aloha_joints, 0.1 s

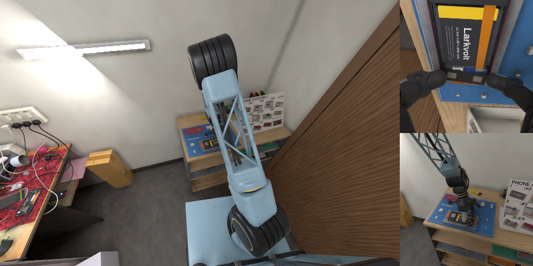R joints -21 40 -22 119 -10 24 5, 627 -56 44, 2 -30 -95, 99 13 -2, 55, tips 0 -40 164, 30 112 166, 0 38 165, -30 114 166. Torso joints 524. Camera 17 193 852, 65 -9 -75, -13 -99 0
[-0.362, 0.693, -0.381, 2.072, -0.166, 0.420, 0.081, 0.36, 0.000, -0.040, 0.164, 0.030, 0.112, 0.166, 0.000, 0.038, 0.165, -0.030, 0.114, 0.166, 0.524]

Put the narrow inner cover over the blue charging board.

[-0.361, 0.692, -0.381, 2.073, -0.167, 0.420, 0.080, 0.39, 0.000, -0.042, 0.167, 0.030, 0.112, 0.166, 0.000, 0.040, 0.167, -0.030, 0.114, 0.166, 0.523]
